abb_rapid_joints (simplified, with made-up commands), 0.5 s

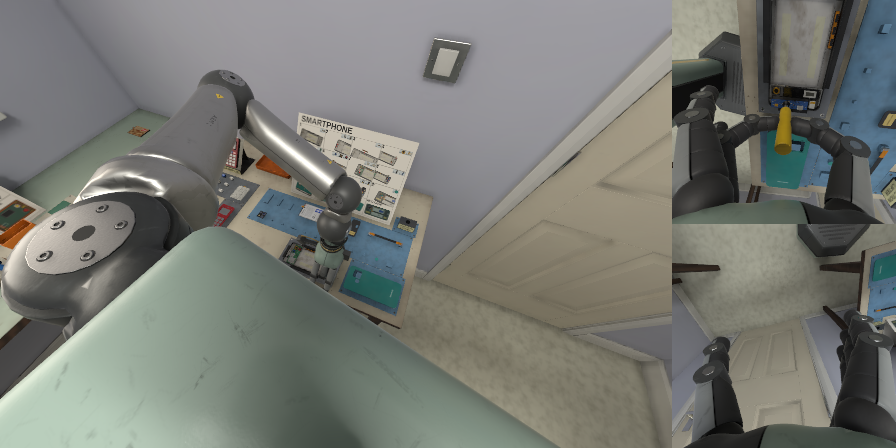R joints -2 132 15 120 -74 41 42, 396 -399 1214, 0 0 -100, 0 100 0, 126, tips 0 -75 145, 23 74 147, 0 74 147, -23 74 147. L joints 85 41 -118 130 -70 -19 7, 311 194 846, -7 5 -100, 98 18 -6, 7, tips 0 14 128, 23 -79 145, 0 -11 131, -23 -78 145. Torso joints 789. Base. Head 33 58. Camera 112 37 1501, 44 29 -85, 55 -84 0
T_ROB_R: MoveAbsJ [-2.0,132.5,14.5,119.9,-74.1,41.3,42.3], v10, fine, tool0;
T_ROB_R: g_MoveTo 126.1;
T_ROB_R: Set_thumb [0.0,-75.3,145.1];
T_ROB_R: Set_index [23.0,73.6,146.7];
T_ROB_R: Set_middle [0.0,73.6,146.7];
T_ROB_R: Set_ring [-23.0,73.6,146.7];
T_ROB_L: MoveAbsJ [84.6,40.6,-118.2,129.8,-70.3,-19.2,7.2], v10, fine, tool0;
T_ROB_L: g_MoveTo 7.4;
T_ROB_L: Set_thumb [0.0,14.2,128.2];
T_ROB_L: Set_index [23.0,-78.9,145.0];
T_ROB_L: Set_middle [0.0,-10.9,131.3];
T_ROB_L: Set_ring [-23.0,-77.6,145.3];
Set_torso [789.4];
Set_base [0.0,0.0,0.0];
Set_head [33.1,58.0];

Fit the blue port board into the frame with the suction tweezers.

T_ROB_L: MoveAbsJ [84.6,41.3,-118.4,130.4,-69.9,-20.3,6.4], v10, fine, tool0;
T_ROB_L: g_MoveTo 0.0;
T_ROB_L: Set_thumb [0.0,-4.1,115.6];
T_ROB_L: Set_index [23.0,-78.6,145.2];
T_ROB_L: Set_middle [0.0,20.1,102.2];
T_ROB_L: Set_ring [-23.0,-77.6,145.4];
